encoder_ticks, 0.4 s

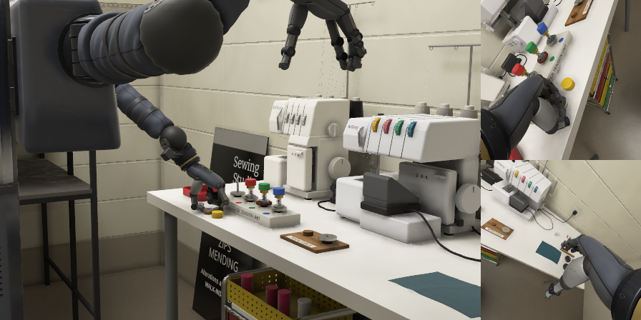R joints 92 91 -52 129 92 -92 39, 380 -362 1138, 0 0 -100, 100 0 0, 96, tips 15 -12 123, 21 106 124, 4 106 125, -13 107 122, -28 104 102. L joints 80 69 -121 109 50 -18 27, 452 277 740, 0 0 -100, -79 62 0, 10, tips 18 -28 106, 18 -64 107, 7 -43 70, -10 -40 62, -21 -39 56. Torso joints 657. Base. Camera -169 -1252 1134, 42 90 -15, 91 -42 1
3097,3081,1457,3519,3100,998,2488,96,15,-12,123,21,106,124,4,106,125,-13,107,122,-28,104,102,2953,2831,675,3293,2620,1841,2355,10,18,-28,106,18,-64,107,7,-43,70,-10,-40,62,-21,-39,56,657,0,0,2048

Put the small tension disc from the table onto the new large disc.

3097,3082,1457,3519,3100,998,2488,96,15,-12,123,21,106,124,4,106,125,-13,107,122,-28,104,102,2960,2833,673,3298,2627,1838,2350,0,18,-36,104,19,-55,104,7,-43,66,-10,-41,58,-21,-40,53,657,0,0,2048
